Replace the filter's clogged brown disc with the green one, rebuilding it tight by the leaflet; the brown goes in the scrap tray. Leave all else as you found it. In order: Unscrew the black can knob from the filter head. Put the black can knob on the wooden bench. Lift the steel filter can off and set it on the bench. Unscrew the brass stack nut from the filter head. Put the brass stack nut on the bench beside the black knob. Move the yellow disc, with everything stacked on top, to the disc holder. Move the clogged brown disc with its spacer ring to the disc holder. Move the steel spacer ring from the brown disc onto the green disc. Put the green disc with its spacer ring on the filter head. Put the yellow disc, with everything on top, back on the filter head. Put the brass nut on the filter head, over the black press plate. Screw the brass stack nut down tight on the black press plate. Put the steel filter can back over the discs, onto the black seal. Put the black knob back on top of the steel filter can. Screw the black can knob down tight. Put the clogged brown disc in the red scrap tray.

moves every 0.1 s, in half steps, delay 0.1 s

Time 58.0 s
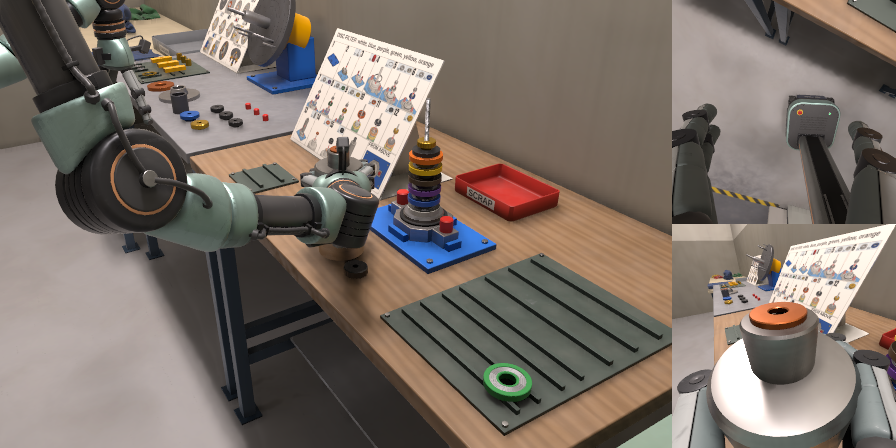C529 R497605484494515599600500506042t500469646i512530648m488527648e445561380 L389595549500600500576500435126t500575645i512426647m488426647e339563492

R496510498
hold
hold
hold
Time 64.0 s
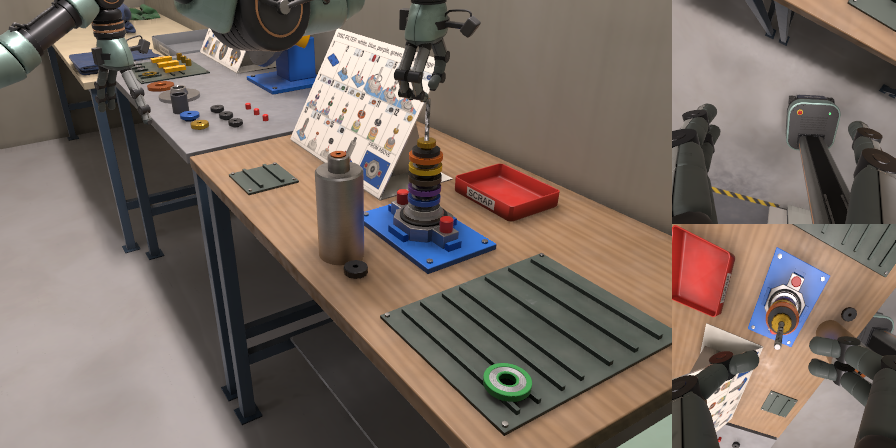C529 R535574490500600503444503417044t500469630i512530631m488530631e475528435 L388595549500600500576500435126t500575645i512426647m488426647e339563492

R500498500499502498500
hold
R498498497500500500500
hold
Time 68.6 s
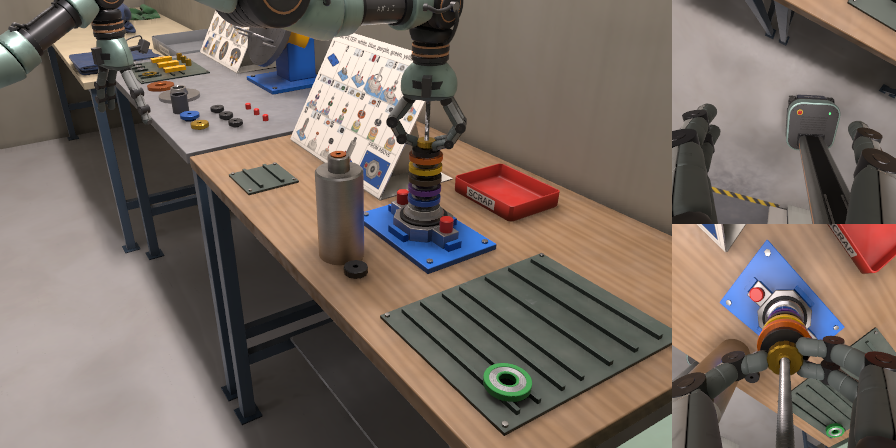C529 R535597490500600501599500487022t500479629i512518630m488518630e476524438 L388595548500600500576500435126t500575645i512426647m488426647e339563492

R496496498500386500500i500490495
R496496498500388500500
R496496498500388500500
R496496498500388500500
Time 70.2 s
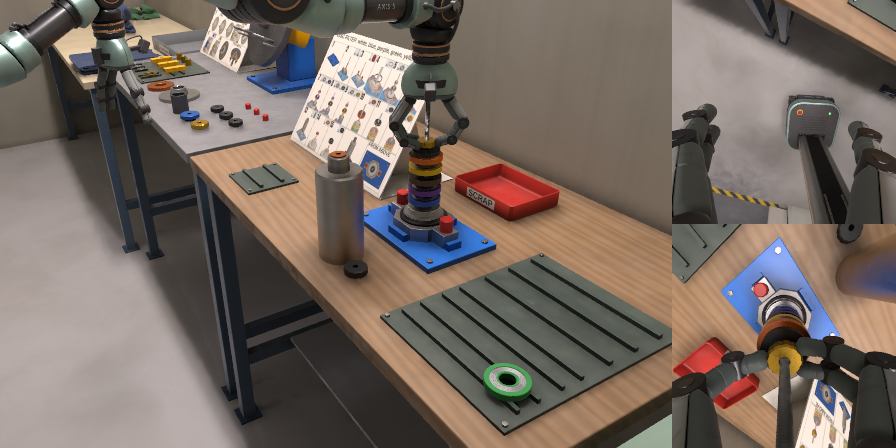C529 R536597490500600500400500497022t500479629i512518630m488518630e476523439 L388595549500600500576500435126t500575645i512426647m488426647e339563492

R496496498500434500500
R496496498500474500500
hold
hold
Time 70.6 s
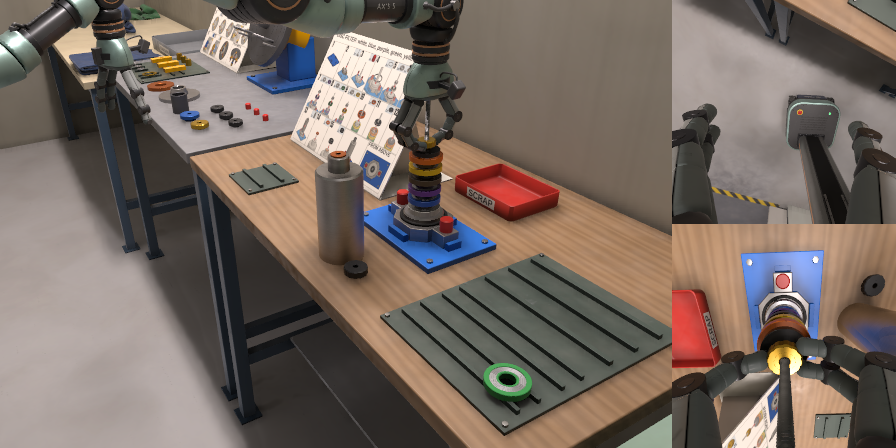C529 R536597490500600500414500449022t500479629i512518630m488518630e476523439 L388595549500600500576500435126t500575645i512426647m488426647e339563492

Rt500508496i500492497m500494497
R496496498500504500500t500503499i500497499m500498499
R496496498500514500500t500499500i500501500m500501500
R496496498500530500500t500498500i500502500m500502500
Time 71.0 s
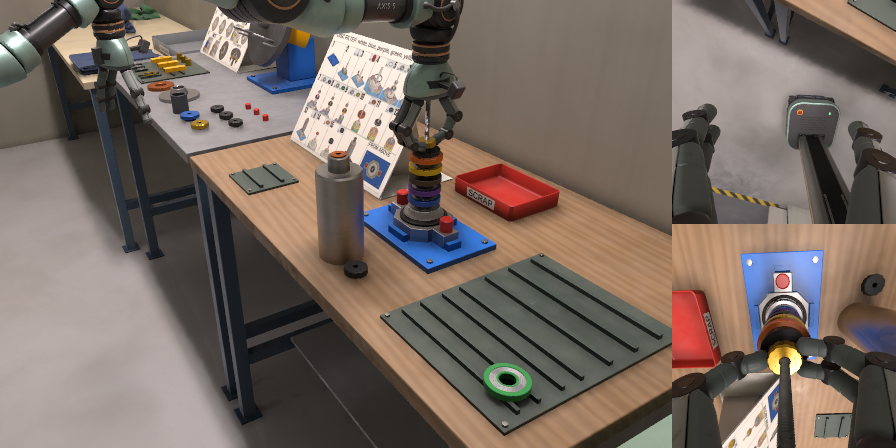C529 R536597490500600500413500451024t500478629i512519631m488519630e476523439 L388595549500600500576500435126t500575645i512426647m488426647e339563492

R495496496500564500500t500497500i500503500m500503500
R497498495500596500500t500496500i500504499m500504499
R497498495500608500500t500496500i500505499m500505500
R497496495500614500500t500498500i500503500
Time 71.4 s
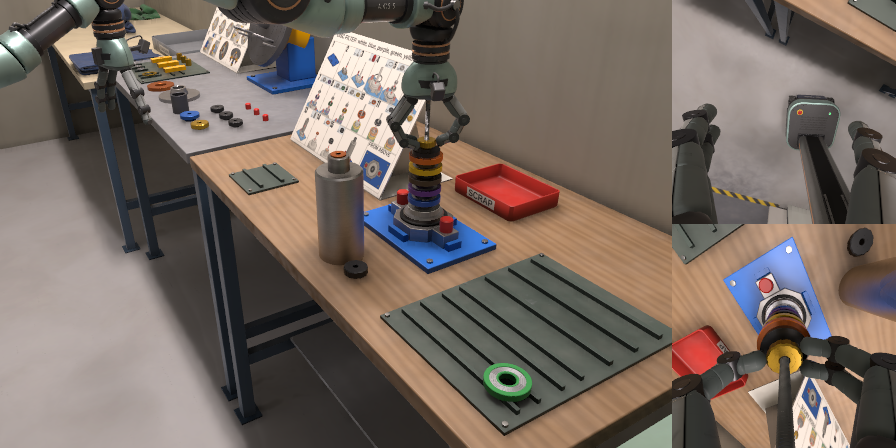C529 R536597490500600500400500501031t500475629i512523630m488522630e476523439 L388595549500600500576500435126t500575645i512426647m488426647e339563492

R495496496500612500500
R495498496500610500500
R495498496500612500500
R495498496500612500500
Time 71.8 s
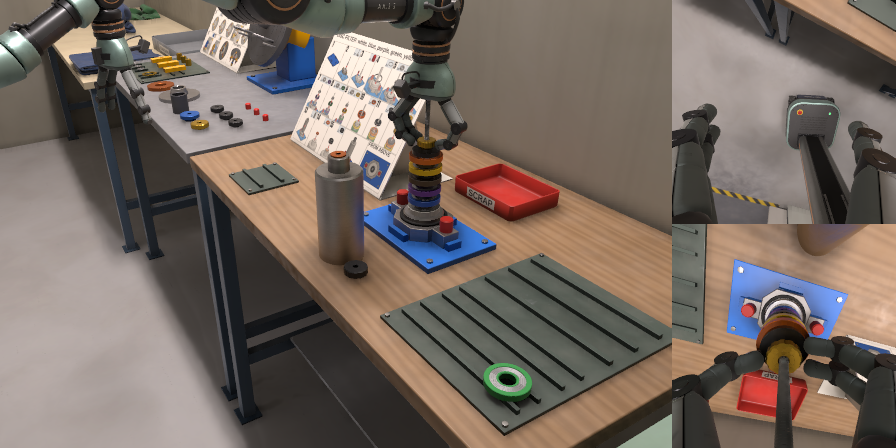C529 R536597490500600500433500575035t500473629i512525631m488525630e476523439 L388595549500600500576500435126t500575645i512426647m488426647e339563492

R497496495500610500500
R497496495500614500500
R495496496500614500500
R495498496500614500500
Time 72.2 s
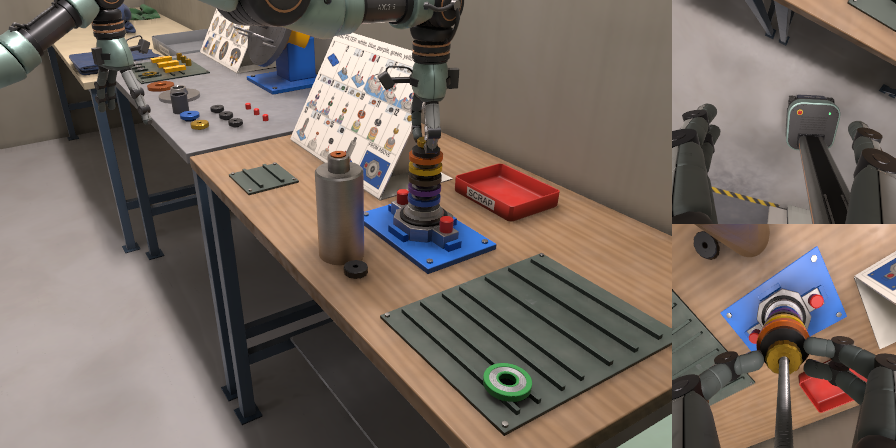C529 R536597490500600500509500600035t500473629i512525631m488525630e476524439 L388595549500600500576500435126t500575645i512426647m488426647e339563492

R496498498500614500500
R496496498500612500500
R496496498500612500500
R495498496500614500500
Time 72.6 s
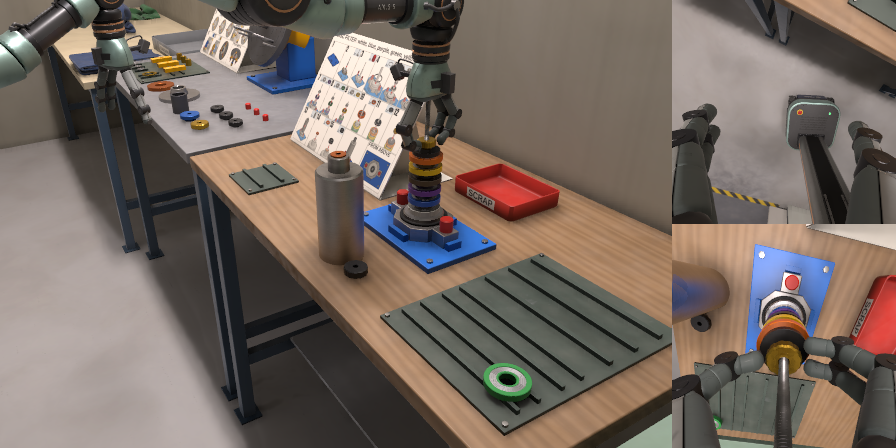C529 R535597490500600500579500561035t500473629i512525631m488525630e476524439 L388595549500600500576500435126t500575645i512426647m488426647e339563492

R496496498500614500500
R496496498500610500500
R496496498499610498500
R496498498499614498500
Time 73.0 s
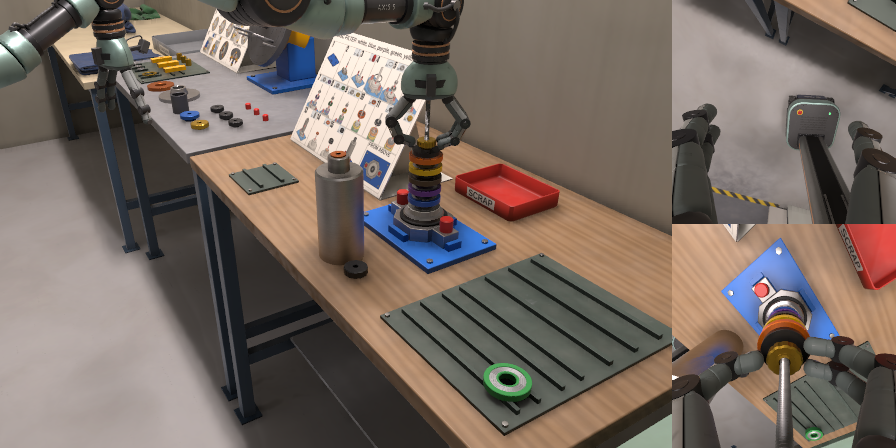C529 R535597490500600500599500483035t500473629i512525631m488525630e476524439 L388595549500600500576500435126t500575645i512426647m488426647e339563492

R496498498500612500500
R498496497500614500500
R498496497500612500500
R498496497502612499500
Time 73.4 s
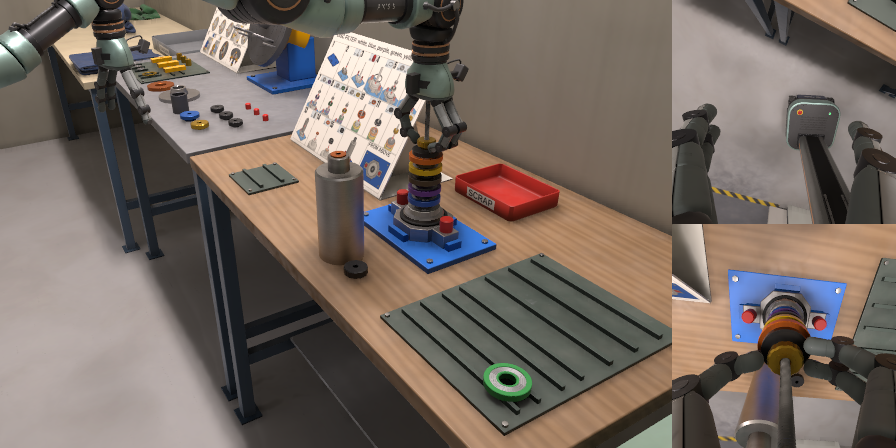C529 R536597490500600500555500416035t500473629i512525631m488525630e476523439 L388595549500600500576500435126t500575645i512426647m488426647e339563492

R496496498502614499500
R495498496500612500500
R496496498500612500500
R498496497500604500500
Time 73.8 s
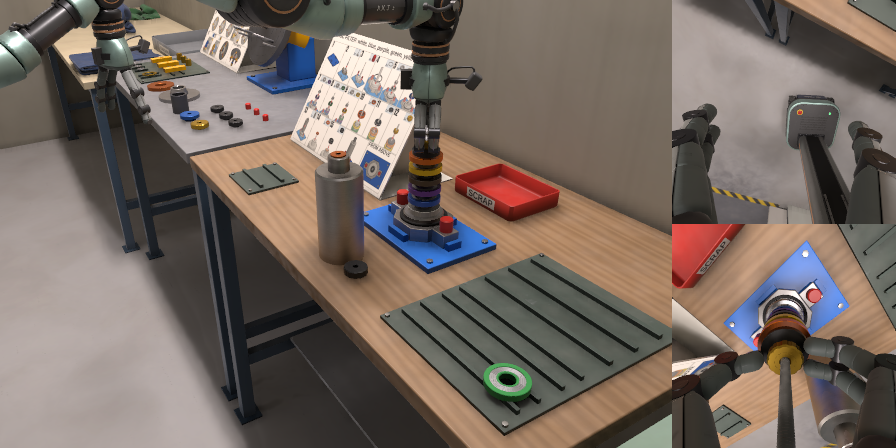C529 R536597490500600500475500403035t500473629i512525631m488525630e476524439 L388595549500600500576500435126t500575645i512426647m488426647e339563492

R497496495500568500500
hold
R495498496500504500500
hold
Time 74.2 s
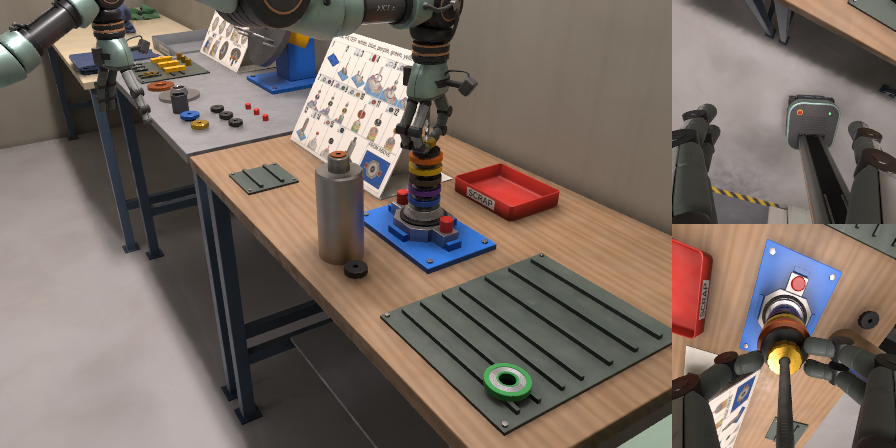C529 R536597490500600500439500421035t500473629i512525631m488525630e476524438 L388595549500600500576500435126t500575645i512426647m488426647e339563492

hold
Rt500506500i500496500m500496500
R496496498500498500500t500507500i500495500m500495500
Ri500495500
R498496497500496500500t500498500i500495500m500495500
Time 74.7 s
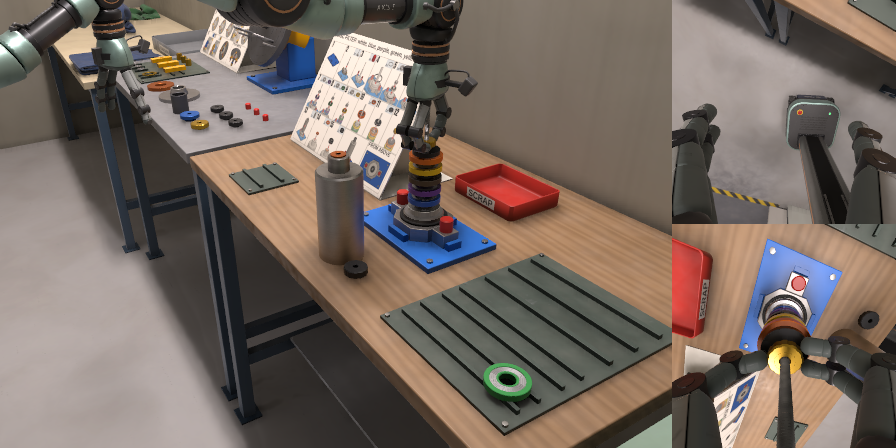C529 R536597490500600500440500420027t500478630i512522631m488522630e476524439 L388595549500600500576500435126t500575645i512426647m488426647e339563492

R497498495500486500500i500499500m500498500
R495496496500470500500t500505497i500494497m500495498
R496496498500438500500t500514493i500489494m500490495
R496496498500406500500t500515492i500488493m500489494
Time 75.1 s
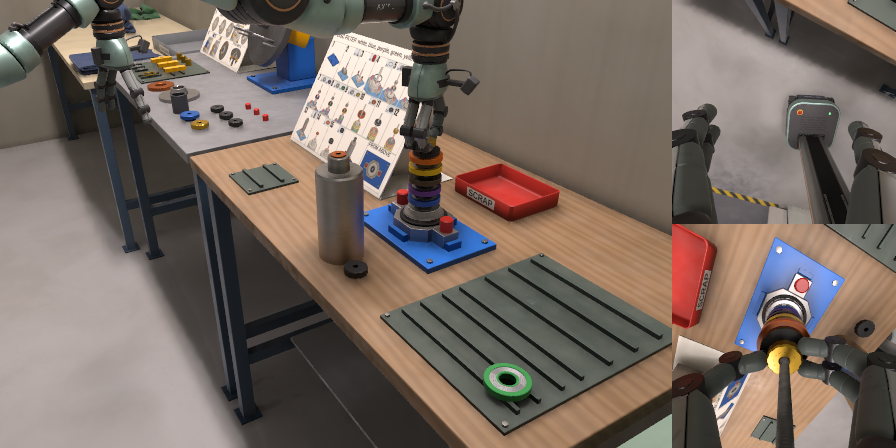C529 R535597490500600500454500411025t500478629i512519630m488519630e476523439 L388595549500600500576500435126t500575645i512426647m488426647e339563492

R496496498500392500500t500513494i500488495m500489496
R496494498502386499500t500513494m500489495
R496494498502386499500t500514493i500486495m500488495
R498496497502386499500t500516492i500485494m500487494
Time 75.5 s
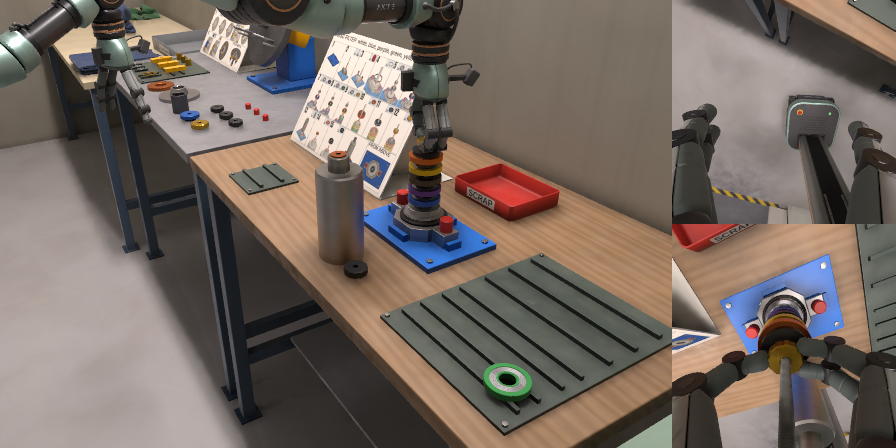C529 R535597490500600500530500404022t500480629i512519630m488518630e476523439 L388595549500600500576500435126t500575645i512426647m488426647e339563492

R498496497500386500500i500486493
R498496497500386500500t500514493i500487494m500488495
R498496497500388500500t500513493i500488494m500489495
R498496497500388500500t500512493i500489495m500490495
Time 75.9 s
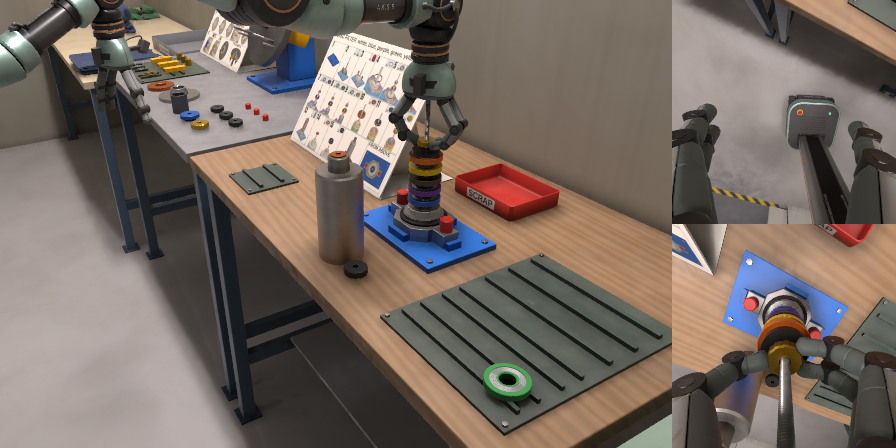C529 R535597490500600500591500458022t500479629i512518630m488518630e476524439 L388595549500600500576500435126t500575645i512426647m488426647e339563492

R498496497500388500500t500512494m500490496
R496496498500386500500t500511494i500490495m500491496
R496496498500386500500
R496496498501388502500i500491496
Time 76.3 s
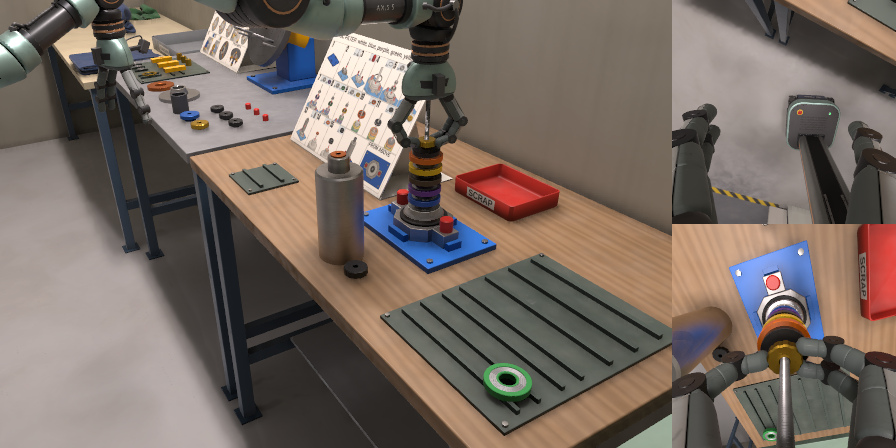C529 R535597490500600500593500537022t500479629i512518630m488518630e476524439 L388595549500600500576500435126t500575645i512426647m488426647e339563492

R496496498501386502500
R496496498500388500500
R496496498500386500500
R496496498500388500500
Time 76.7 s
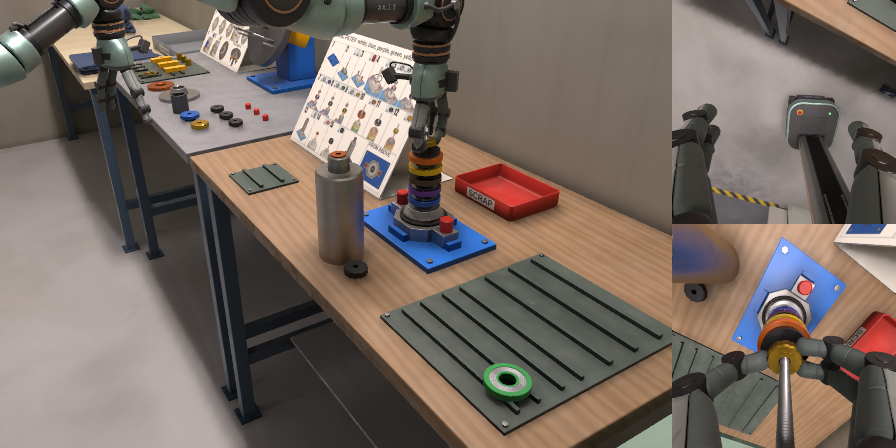C529 R536597490500600500536500593022t500479629i512518630m488518630e476524438 L388595549500600500576500435126t500575645i512426647m488426647e339563492

R496496498500386500500
R496496498500388500500
R496496498500386500500
R496496498500386500500
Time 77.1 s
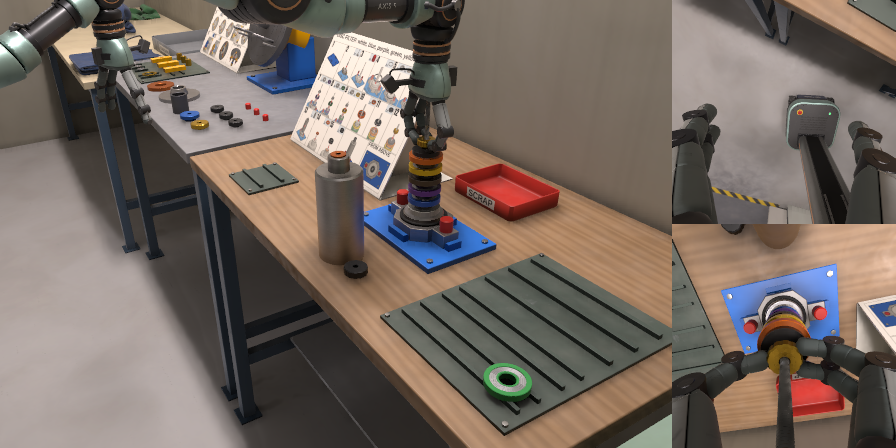C529 R536597490499600500454500589022t500479629i512518630m488518630e476523439 L388595549500600500576500435126t500575645i512426647m488426647e339563492

R496496498500390500500
R496496498500388500500
R496496498502388499500
R496496498502386499500
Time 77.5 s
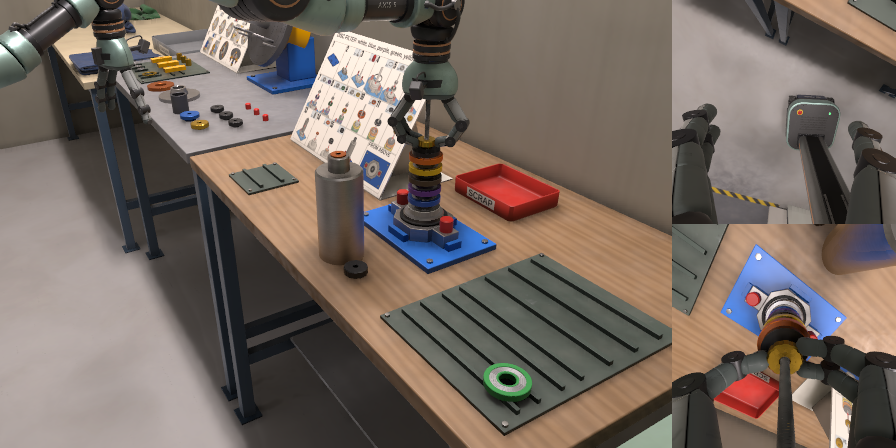C529 R536597490500600500404500527022t500479629i512519630m488518630e476522439 L388595549500600500576500435126t500575645i512426647m488426647e339563492

R496496498500388500500
R496496498500396500500
R496496498500432500500
hold
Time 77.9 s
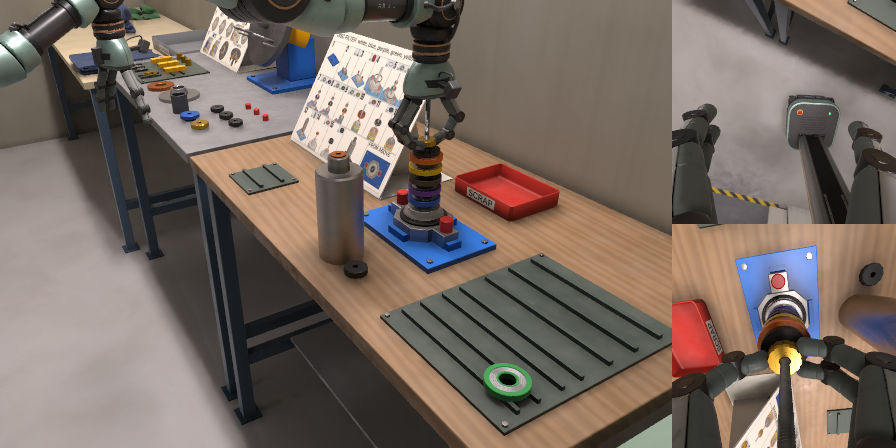C529 R536597490500600500412500453022t500479629i512519630m488518630e476523439 L388595549500600500576500435126t500575645i512426647m488426647e339563492

hold
hold
Rt500506497i500495498m500495498
R496496498500502500500t500499500i500499500m500499500
R496496498500514500500t500498500i500501500m500501500
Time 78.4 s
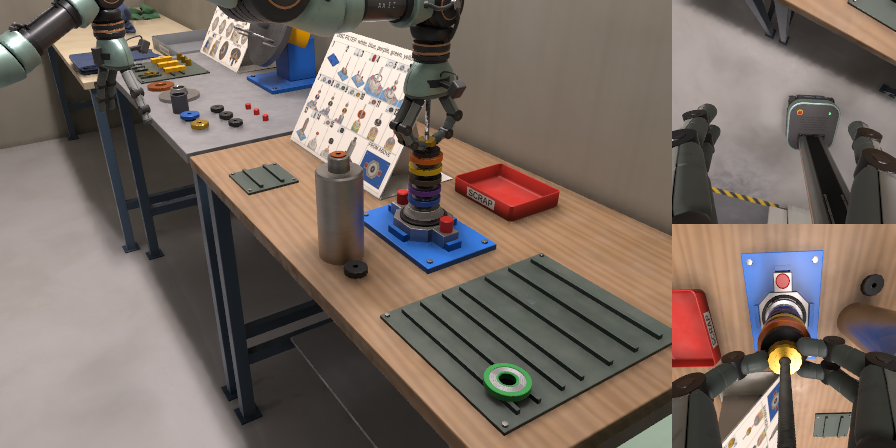C529 R536597490500600500414500450023t500479629i512519631m488518630e476523439 L388595549500600500576500435126t500575645i512426647m488426647e339563492

R496496498500530500500t500497500i500502500m500502500
R498498497500564500500t500497500i500504500m500504500
R498498497500594500500t500496500i500505500m500505500
R497496495499608498500t500498501i500505500m500505500
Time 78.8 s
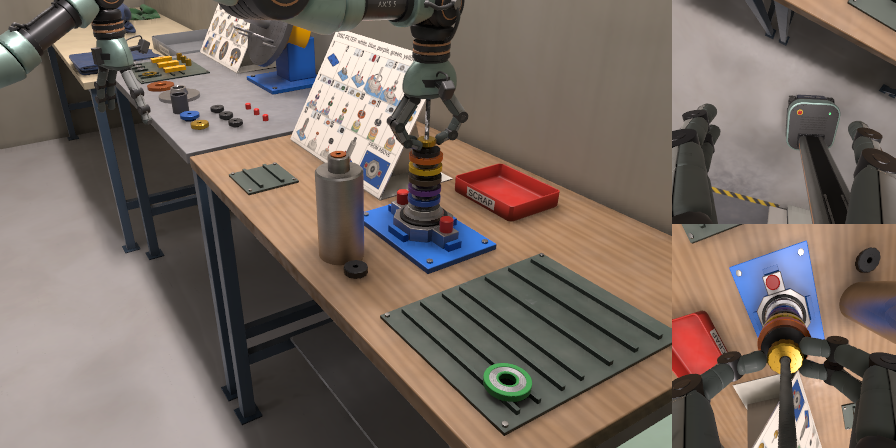C529 R536597490500600500402500482030t500475629i512522631m488522630e476522439 L388595549500600500576500435126t500575645i512426647m488426647e339563492

R494496495499612498500t500499500m500503500
R494498495500614500500i500501499
R495498496500612500500
R497496495500612500500i500499500
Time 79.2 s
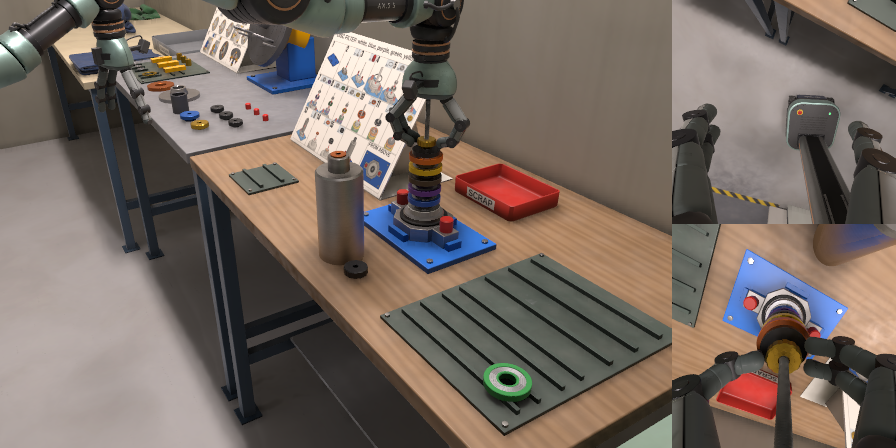C529 R536597490500600500419500559035t500474629i512526631m488525631e476523439 L388595549500600500576500435126t500575645i512426647m488426647e339563492

R496496498500614500500
R495496496500614500500
R495496496500614500500t500500501
R495498496500614500500
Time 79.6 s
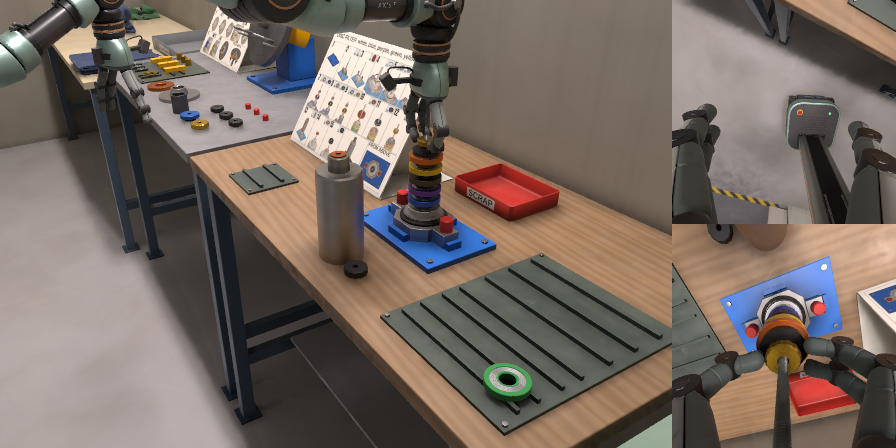C529 R536596490499600500489500599035t500474629i512525631m488525631e476523439 L388595549500600500576500435126t500575645i512426647m488426647e339563492

R497498495500612500500
R496496498500612500500
R496496498499614498500
R496496498499612498500
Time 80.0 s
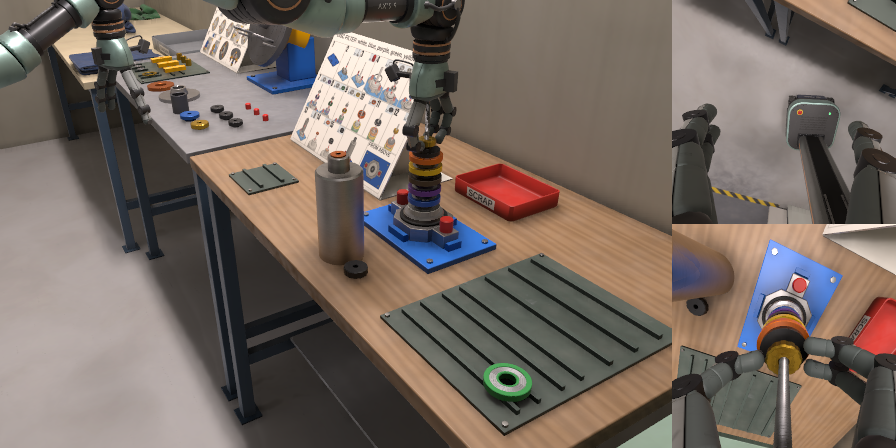C529 R536596490499600500566500575035t500473630i512525631m488525631e476523439 L388595549500600500576500435126t500575645i512426647m488426647e339563492

R495498496500610500500
R495498496502612499500
R495498496502610499500
R496496498500612500500
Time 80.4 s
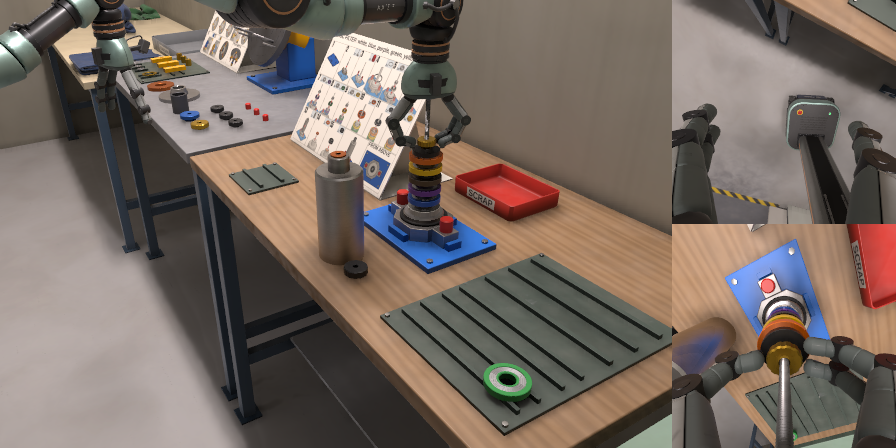C529 R535597490500600500600500504035t500473630i512525631m488525631e476524438 L388595549500600500576500435126t500575645i512426647m488426647e339563492

R499496498500614500500
R497496499500614500500
R496498498500614500500
R496496498500612500500
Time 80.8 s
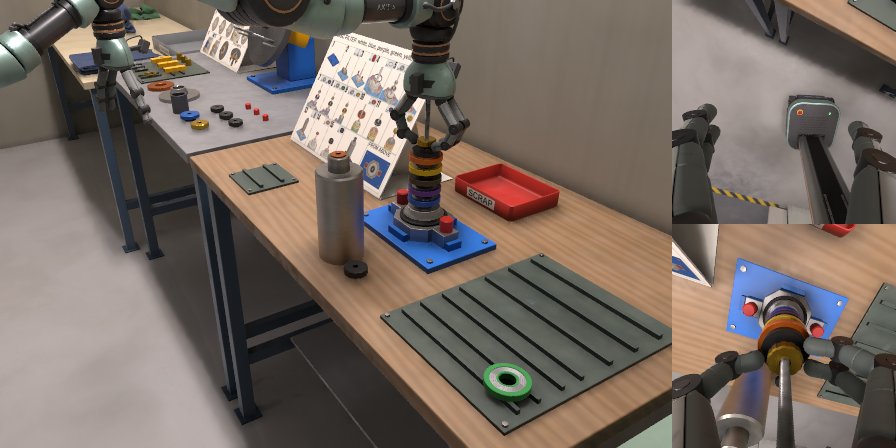C529 R536597490500600500570500429035t500473630i512525631m488525631e476524439 L388595549500600500576500435126t500575645i512426647m488426647e339563492

R497496495500612500500
R497496495500612500500
R497498495500612500500
R496496498499614498500
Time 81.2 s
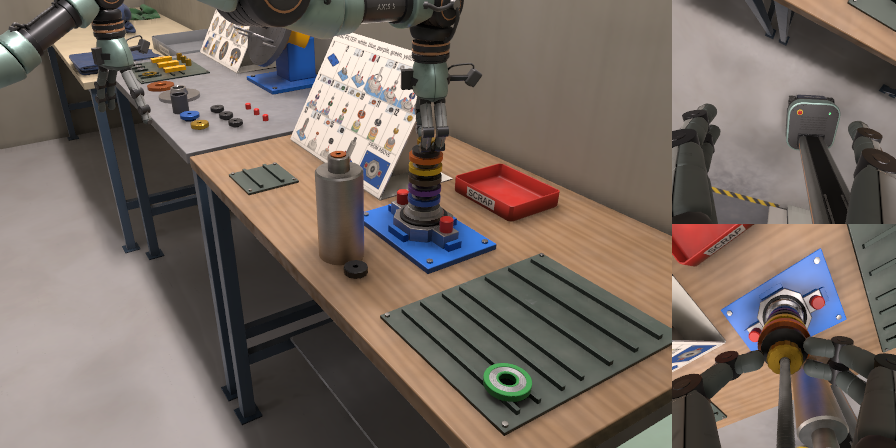C529 R536597490500600500496500400035t500473630i512525631m488525631e476524439 L388595549500600500576500435126t500575645i512426647m488426647e339563492

R496496498499606498500
R496496498500566500500
R498498497500526500500
hold
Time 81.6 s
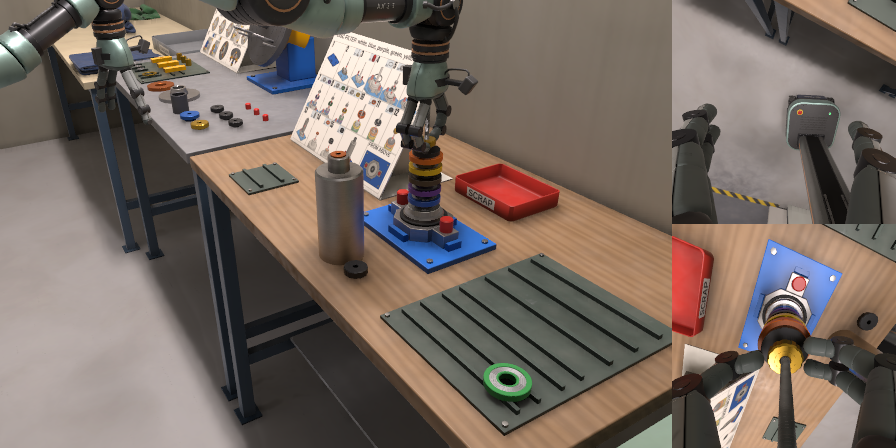C529 R536597490500600500440500420035t500473630i512525631m488525631e476523439 L388595549500600500576500435126t500575645i512426647m488426647e339563492

hold
R495496496t500504500i500496500m500496500
R495494496500498500500t500505500i500495500m500495500
R495496496i500495500m500495500
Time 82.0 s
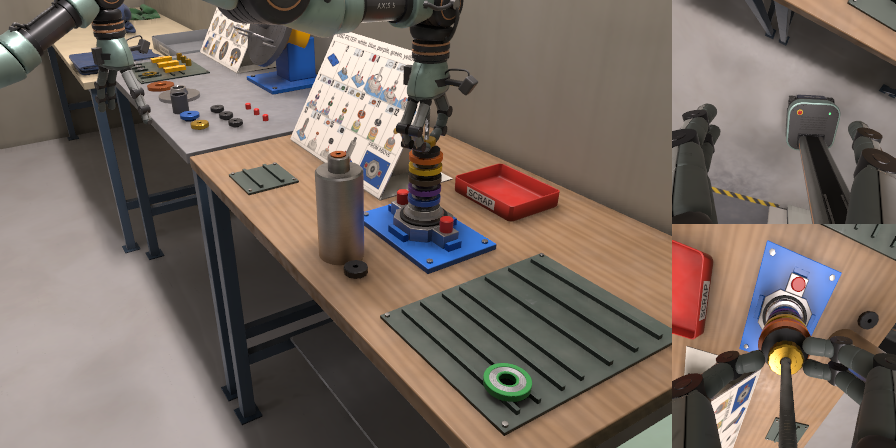C529 R536597490500600500439500421031t500475630i512523631m488524631e476523439 L388595549500600500576500435126t500575645i512426647m488426647e339563492

R495496496500496500500t500503500i500495500m500495500
R495498496500486500500t500498500i500499500m500499500
R496498498501470502500t500505496i500494497m500495497
R496498498501438502500t500513492i500489494m500490495
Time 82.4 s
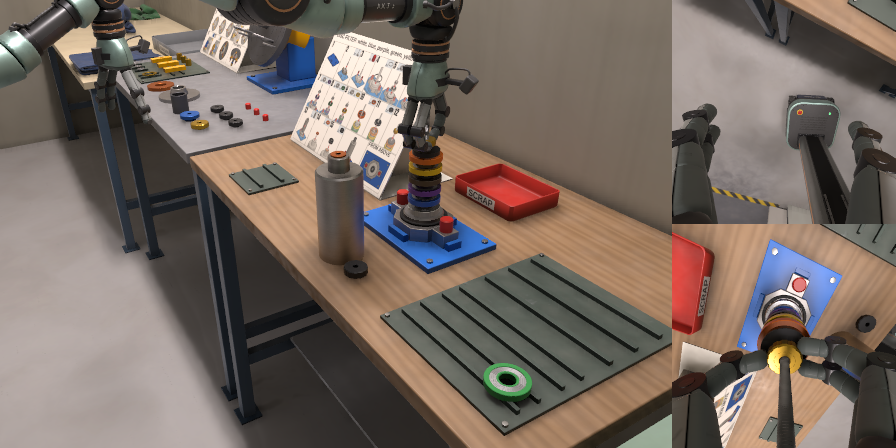C529 R536597490500600499446500416026t500477630i512520631m488520631e476523439 L388595549500600500576500435126t500575645i512426647m488426647e339563492

R498496497502406499500t500519489i500485492m500486493
R496494498502390499500t500517491
R496494498502388499500t500517491i500484493m500486494
R498494497500386500500i500485493
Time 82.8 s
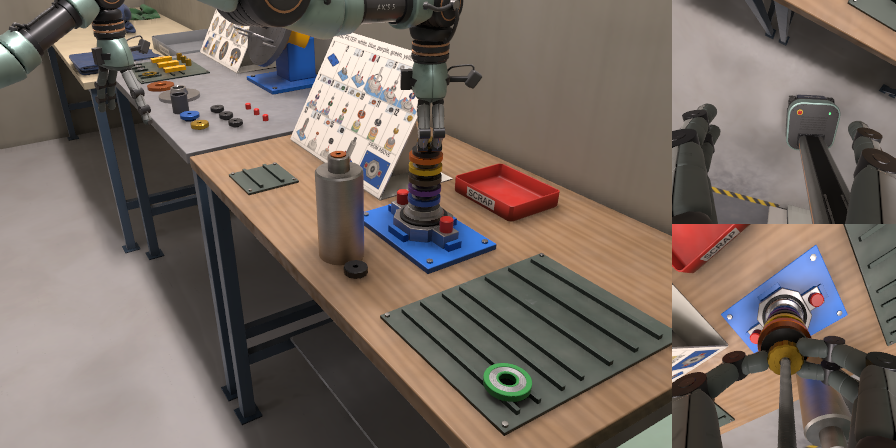C529 R535597490500600500509500400022t500480628i512519630m488518629e476524439 L388595549500600500576500435126t500575645i512426647m488426647e339563492

R498494497500386500500t500515492i500485494m500487495
R496494498500388500500i500487494m500488495
R498494497502386499500t500513493m500489495
R498496497502386499500t500512493i500488494m500490495
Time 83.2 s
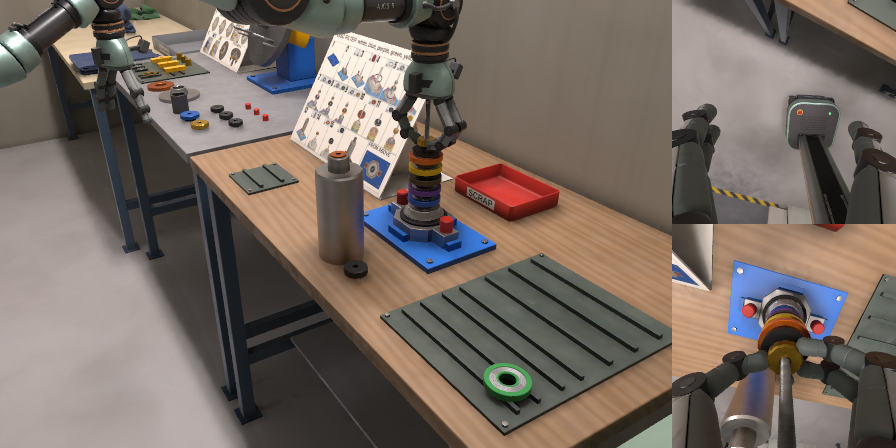C529 R535597490500600500579500439022t500480629i512519630m488518630e476523439 L388595549500600500576500435126t500575645i512426647m488426647e339563492

R496496498500386500500t500511494i500489495m500490496
R496496498500388500500i500490495m500491496
R496496498501388502500t500510495i500490496
R496496498500388500500
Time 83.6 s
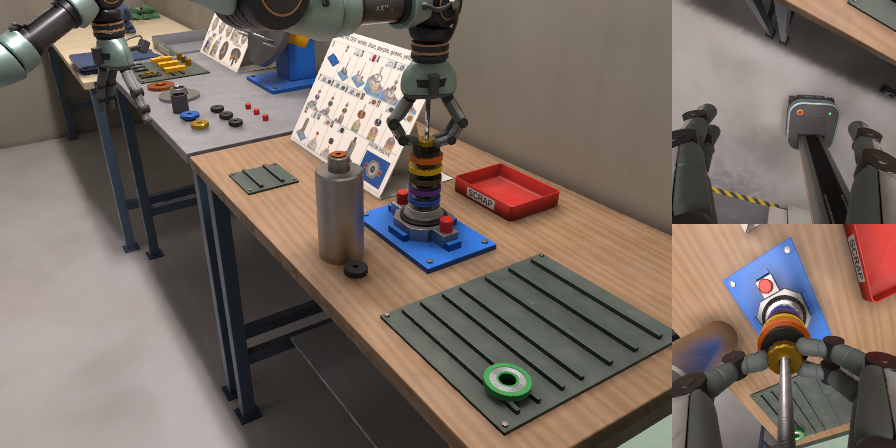C529 R535597490500600500598500517022t500479629i512519630m488518630e475525438 L388595549500600500576500435126t500575645i512426647m488426647e339563492

R496496498500386500500m500492497
R496496498500388500500i500491496
R496496498500388500500
R496496498500388500500
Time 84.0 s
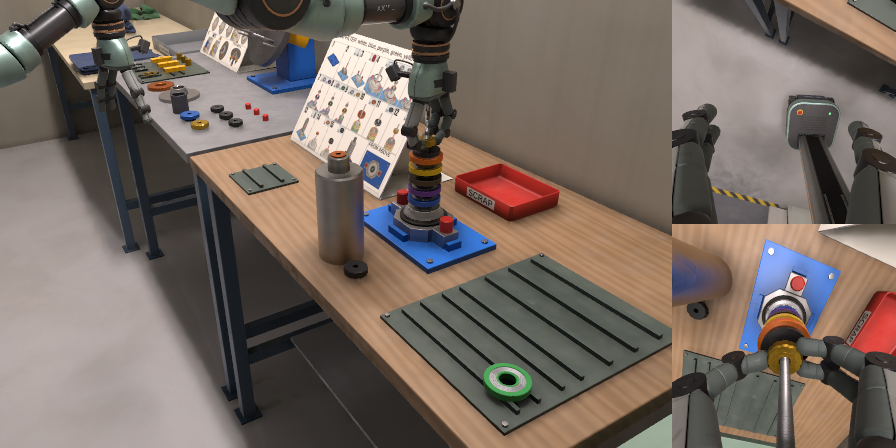C529 R536596490500600500553500585022t500479629i512518630m488518630e476525438 L388595549500600500576500435126t500575645i512426647m488426647e339563492

R496496498500388500500
R496496498500390500500
R496496498500386500500
R496496498500388500500
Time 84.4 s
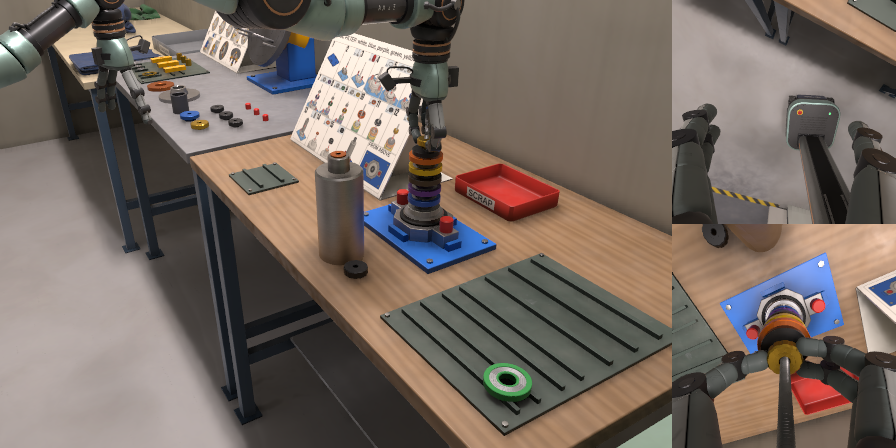C529 R536596490500600500475500597022t500479629i512519630m488518630e476524438 L388595549500600500576500435126t500575645i512426647m488426647e339563492

R496496498499386498500
R496496498499388498500
R496496498500388500500
R496496498500388500500
